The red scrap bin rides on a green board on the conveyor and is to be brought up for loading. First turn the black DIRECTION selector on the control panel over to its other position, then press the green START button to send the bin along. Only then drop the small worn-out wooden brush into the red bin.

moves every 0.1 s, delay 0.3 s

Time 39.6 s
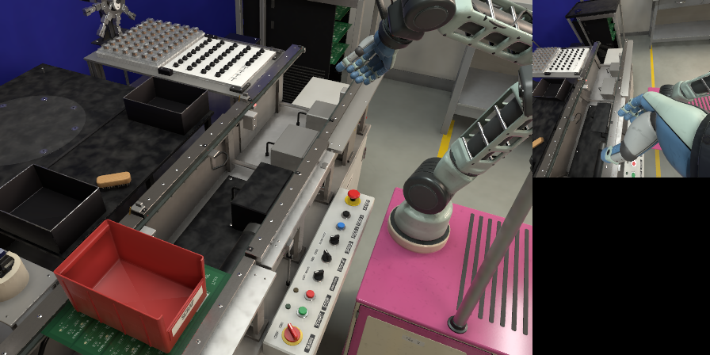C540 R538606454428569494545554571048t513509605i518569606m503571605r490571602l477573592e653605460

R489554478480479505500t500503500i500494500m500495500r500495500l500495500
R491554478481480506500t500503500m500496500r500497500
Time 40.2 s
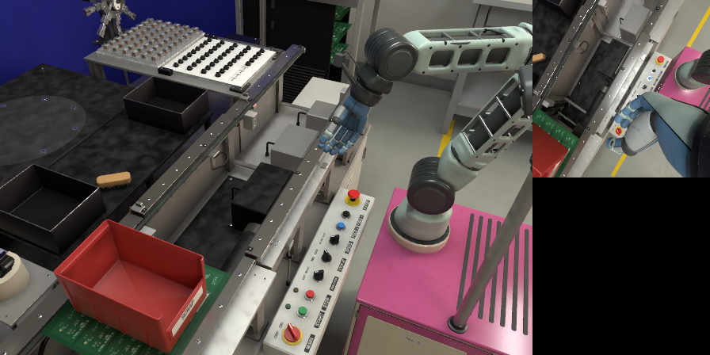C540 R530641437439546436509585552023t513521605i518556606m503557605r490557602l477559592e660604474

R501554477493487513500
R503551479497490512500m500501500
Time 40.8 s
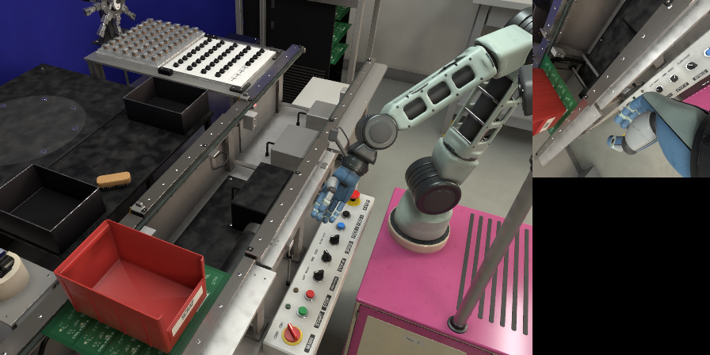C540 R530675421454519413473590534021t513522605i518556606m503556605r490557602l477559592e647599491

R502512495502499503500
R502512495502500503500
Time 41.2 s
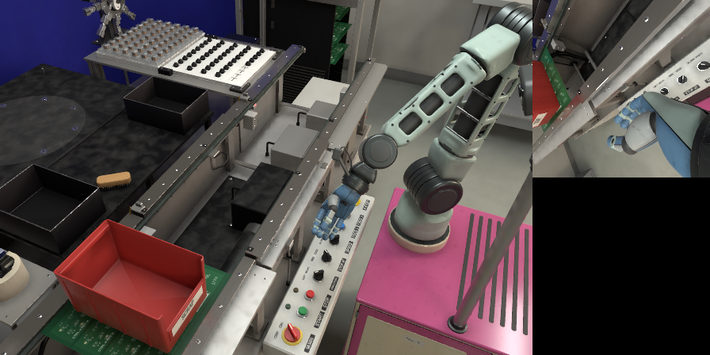C540 R531682419454519413467587537021t513522605i518556606m503556605r490557602l477559592e642598493

R502511496502499502500
R502515495504500503500
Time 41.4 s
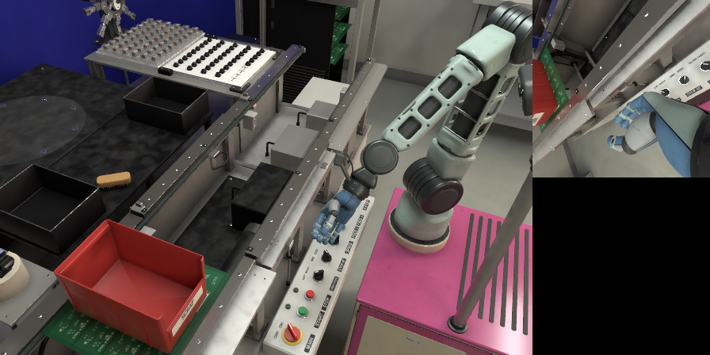C540 R531685418454520413465586538021t513522605i518556606m503556605r490557602l477559592e639598493

R505527493510502505500e476498493
R508540491516504506500e468498481
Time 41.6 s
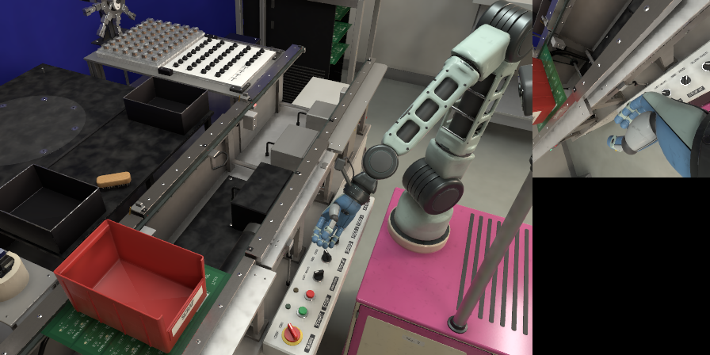C540 R531687417454520413464585539021t513522605i518556606m503556605r490557602l477559592e636597495

R509543493521506505500
R509541497525508502500
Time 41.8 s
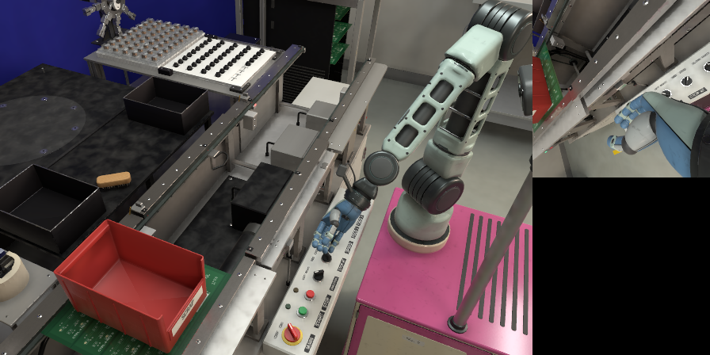C540 R532693416453525415461580545021t513522605i518556606m503556605r490557602l477559592e631597494

R508536503527508498500
R507531508528506494500
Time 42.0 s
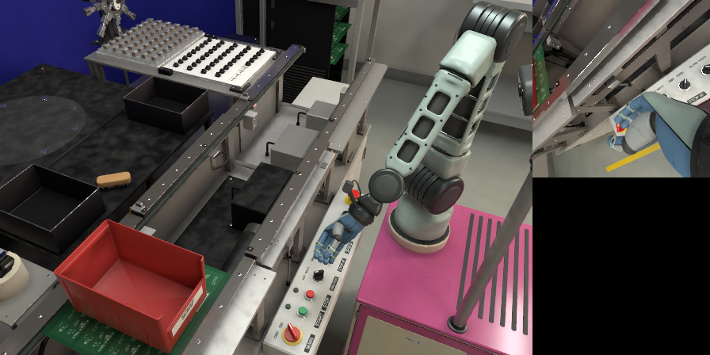C540 R534703414448535422460570559021t513522605i518556606m503556605r490557602l477559592e623597488

R505524513528504491500
R504518516527503488500
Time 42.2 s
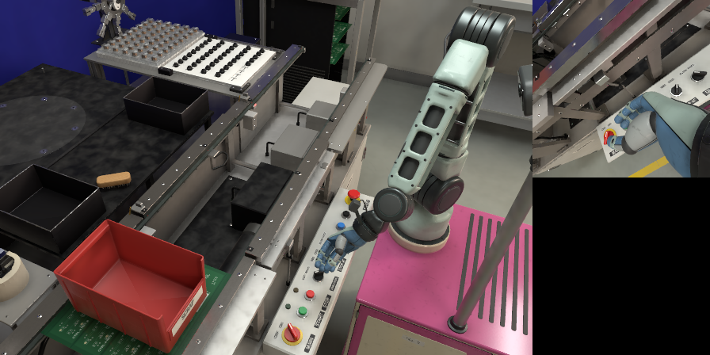C540 R535712416444550434464557574021t513522605i518556606m503556605r490557602l477559592e615597482

R503514518526501486500
R501510518524499485500
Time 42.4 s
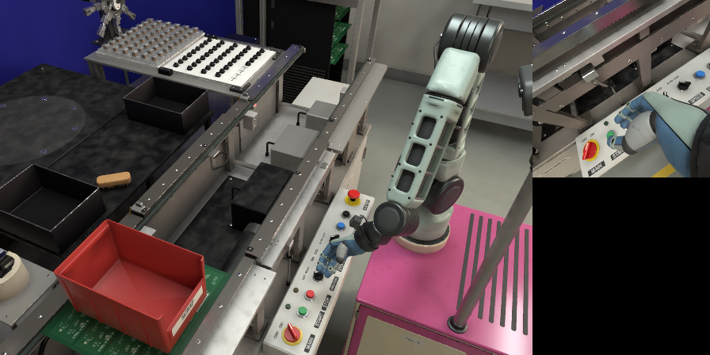C540 R537718419446566449470542586021t513522605i518556606m503556605r490557602l477559592e608598478

R499507515521498485500
R499504513518498487500
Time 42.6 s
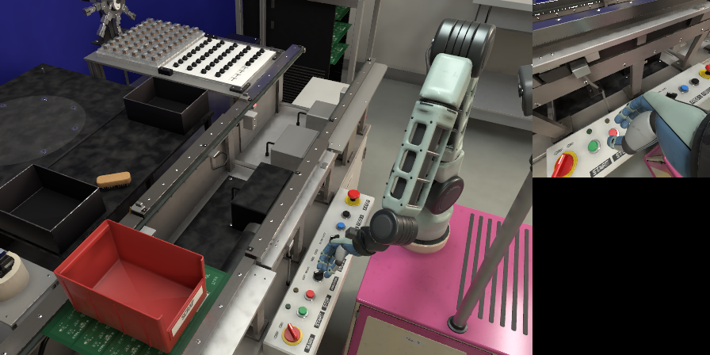C540 R537722424453581464475527593021t513522605i518556606m503556605r490557602l477559592e604600475

R499502511514498489500
R499502508511498491500
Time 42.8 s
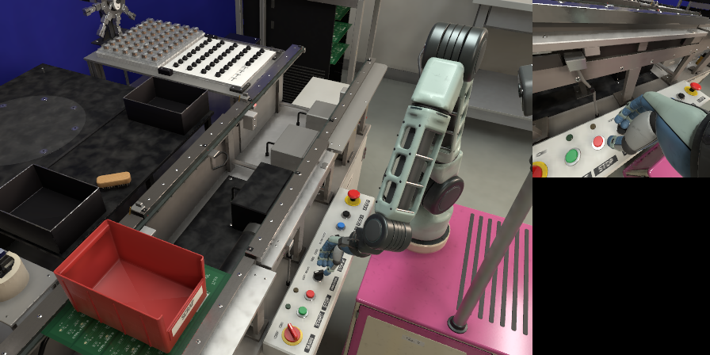C540 R538724427463590478476514596021t513522605i518556606m503556605r490557602l477559592e599601473

R499501505507499494500
hold
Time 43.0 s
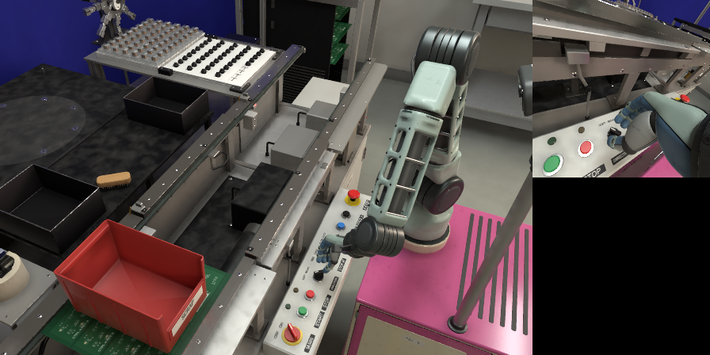C540 R538725430472595488475505597021t513522605i518556606m503556605r490557602l477559592e596602471

hold
R501499500500500500500
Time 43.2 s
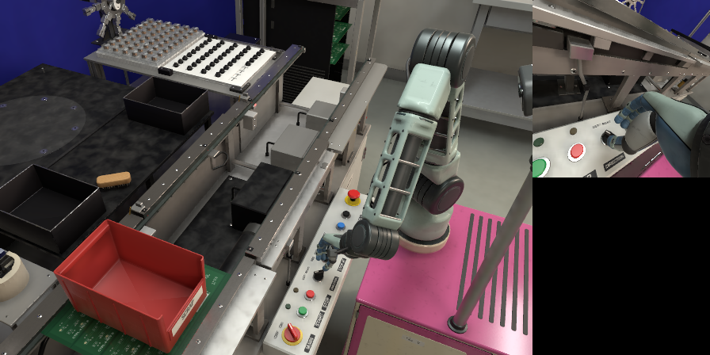C540 R538725432477597493474501597021t513522605i518556606m503556605r490557602l477559592e594602470

hold
hold
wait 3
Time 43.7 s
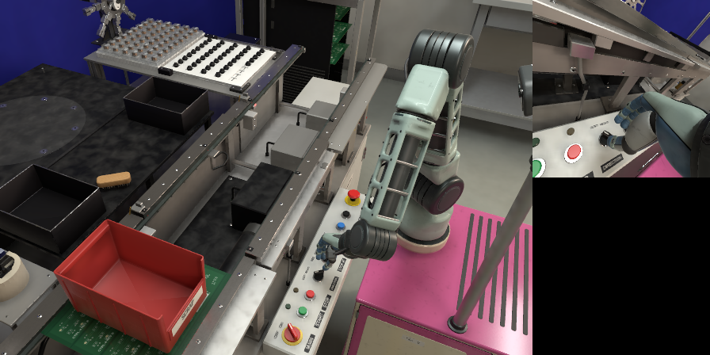C540 R538725432477597493474501597021t513522605i518556606m503556605r490557602l477559592e593603470

R501499500
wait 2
R499511505t500501500i500499500m500499500r500499500l500498500
R498523509
R498528508m500499500
R499526504m500499500
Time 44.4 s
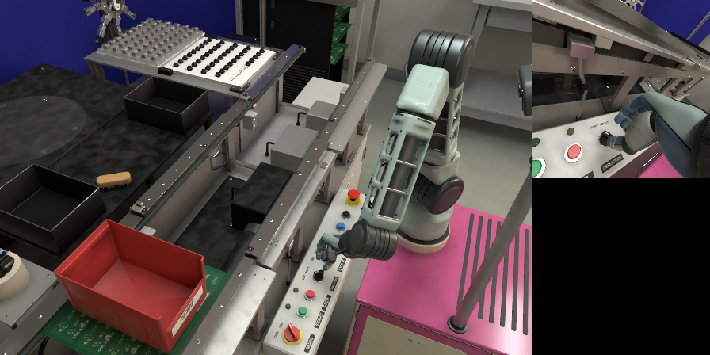C540 R537727433477597493474501597021t513523605i518556606m503556605r490556602l477558592e592603470

R500521502
R500515501
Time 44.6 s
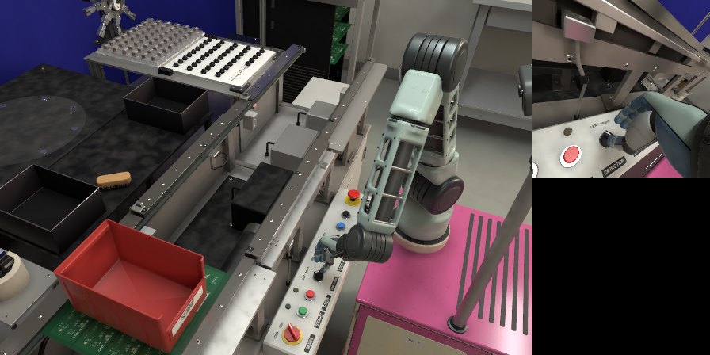C540 R537733435477597493474501597019t513523605i518555606m503556605r490556602l477557592e588605467

R501507500
hold
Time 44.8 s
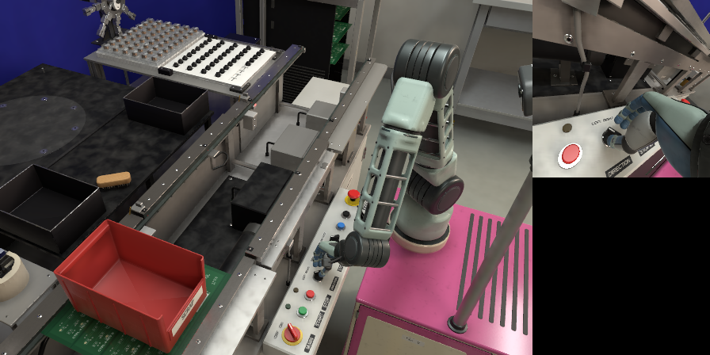C540 R537738435477597493474501597019t513523605i518555606m503555605r490556602l477557592e584607465

R501499500
hold
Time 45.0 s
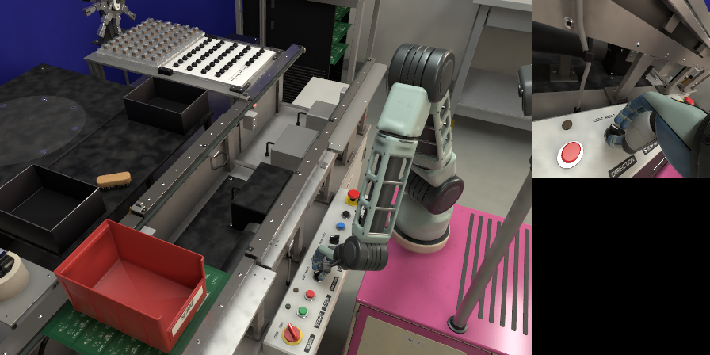C540 R537741435477597493474500597019t513523605i518555606m503555605r490556602l477557592e582608464

Rt500505500i500494500m500496500r500495500l500496500
Rm500495500l500495500
Rt500506500i500493500m500495500r500494500l500495500
Rt500505500i500493500m500495500r500494500l500495500
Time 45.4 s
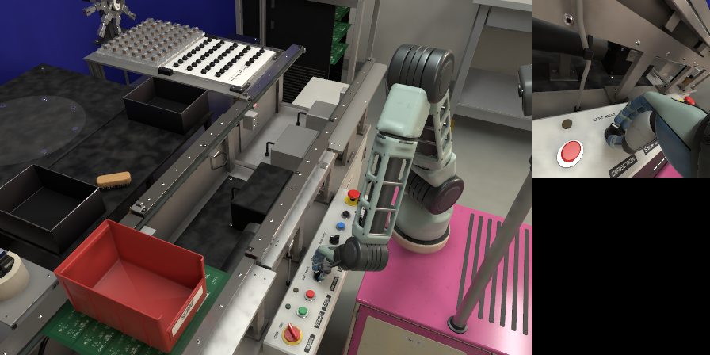C540 R537741435477597493474501597019t513523605i518555606m503555605r490555602l477557592e582608464

Rt500505500i500498499m500495500r500494500l500495500
Rt500505500m500500499r500494500l500494500
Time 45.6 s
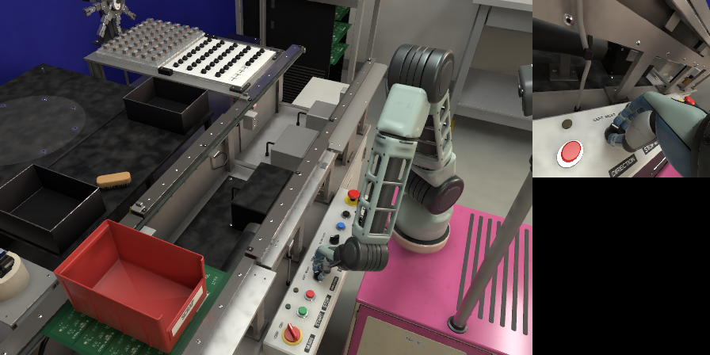C540 R537741435477597493474501597011t513527605i518550606m503551605r490551602l477553592e582608464

Rt500505498i500493498m500498499r500494500l500493500
Rt501511495i499489497m500496498
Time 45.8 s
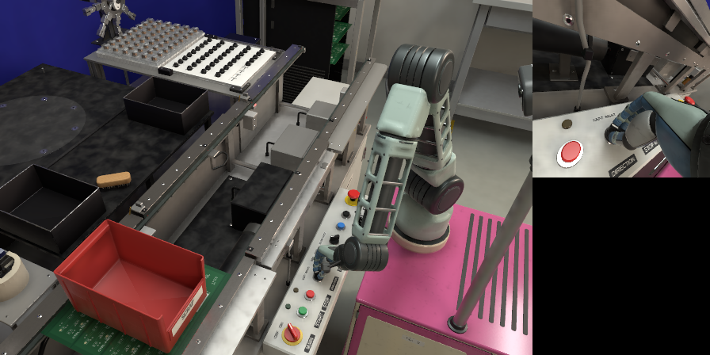C540 R537740435477597493474501597007t513530605i518549607m503549606r489548603l477550592e582608464

Rt502517492i499486495m500494497
Rt502517493i499486495m500494497
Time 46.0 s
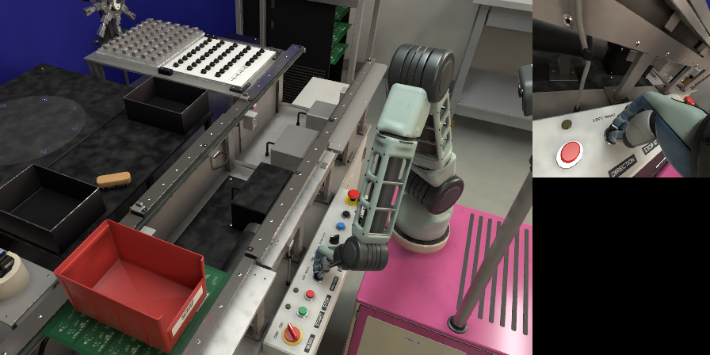C540 R537740435477597493474501597006t513531605i518549606m503550606r489544603l476546592e582608464

R501499499500501500500
R501499499500510500500
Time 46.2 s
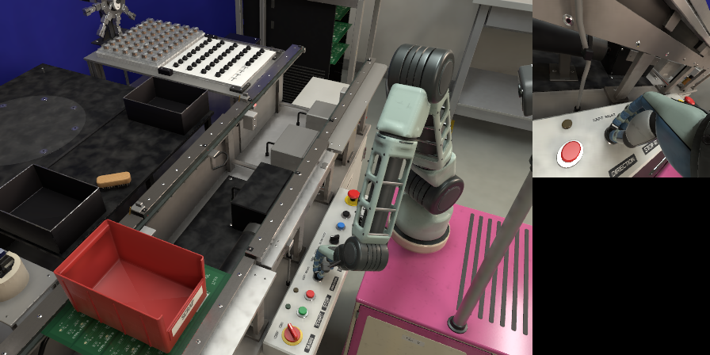C540 R537741435477597493474501597004t513531604i518548606m503549605r489541603l476542592e582608464

R500499499500519500500
R500499499500526501500
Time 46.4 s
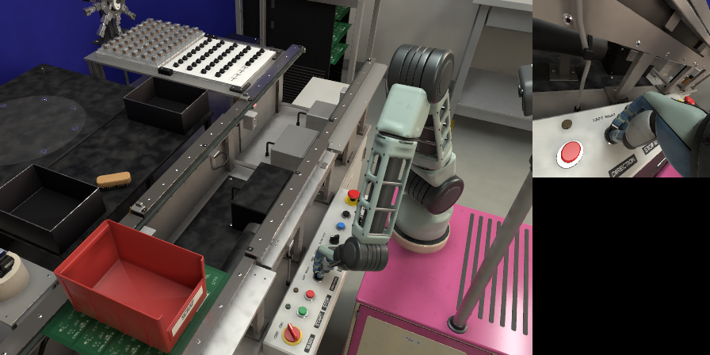C540 R537741435477597494475500597004t513532604i519548606m503549605r489541603l476542592e582608464

R501499499500530502500e489508490
R502499499500530503500
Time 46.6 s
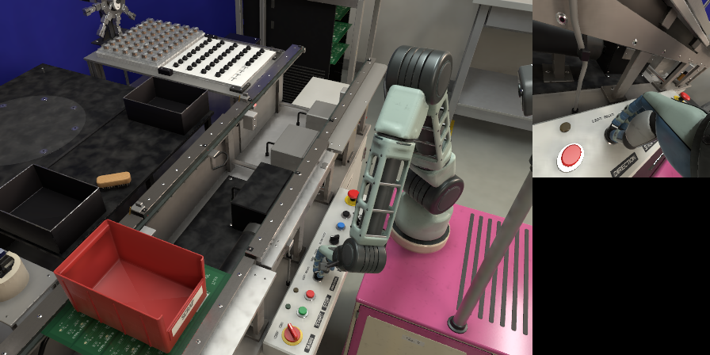C540 R537741435477597497488500599004t512531604i519547606m503550605r489541603l476542592e580609463

R502499499500530504500i498490496m501491497
R502499499500530506500
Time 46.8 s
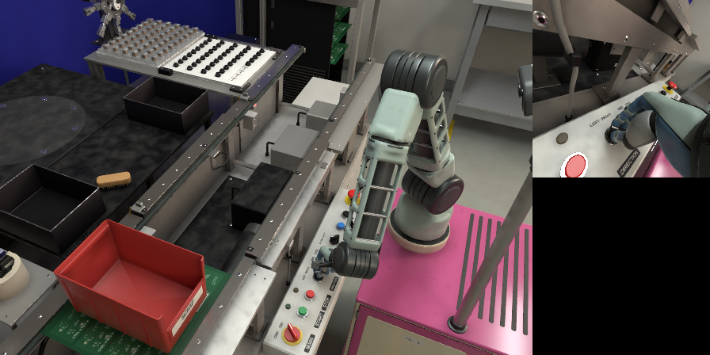C540 R536740435475597502511500599004t511531604i519546606m503551606r489541603l476542592e578611460

R502499498501530507500
R501499498502530508500t505518493i498489495m500493497
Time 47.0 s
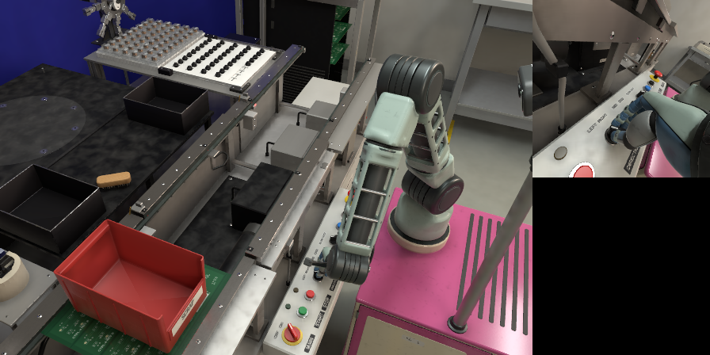C540 R537741435473596508533501595004t511531604i519546606m503550606r489541603l476542592e575612459

R501498498504529508500
R502498498505528509500
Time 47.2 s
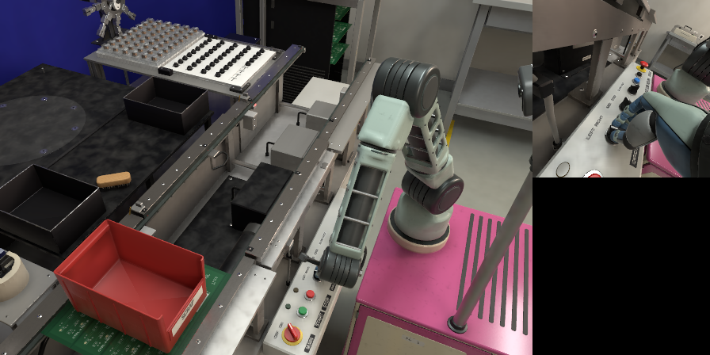C540 R537740435471594515553503585004t512531604i518547606m503549606r489541603l476542592e573614458

R501498498506526509500
R501498498506521507500
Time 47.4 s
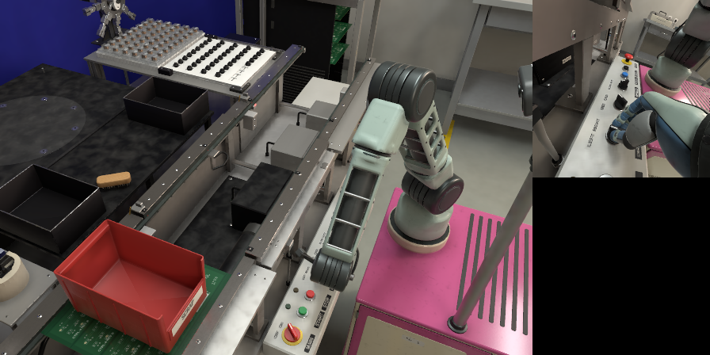C540 R537740435469592525570504571004t512531604i517547606m503549605r489541603l476542592e571615456

R501498498506517506500
R501497498504510503500t502518493m501496499
